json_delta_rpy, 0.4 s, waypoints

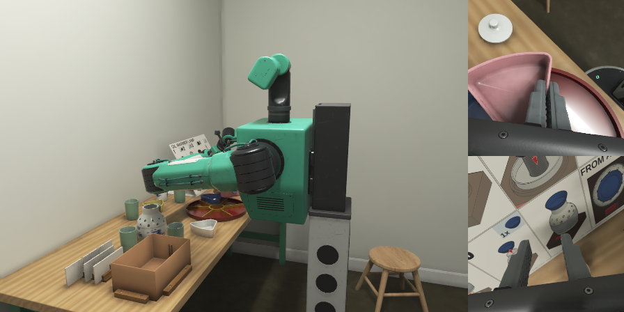R 549 -650 140, 56 -30 -77, -47 -88 0, 36. L 325 -340 85, -52 -40 -76, -60 80 0, 3. Base. Camera -166 1120 559, 31 -93 -20, -95 -32 -1

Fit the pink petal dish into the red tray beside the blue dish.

{"right": {"position": {"x": -0.1, "y": -0.3, "z": -0.2}}, "left": {"position": {"x": 0.7, "y": -0.1, "z": -4.4}, "rotation": {"roll": 0.0, "pitch": -0.1, "yaw": 0.0}, "grip": 0.00}, "base": {"forward": 0.0, "left": 0.1, "turn_left": 0.0}}
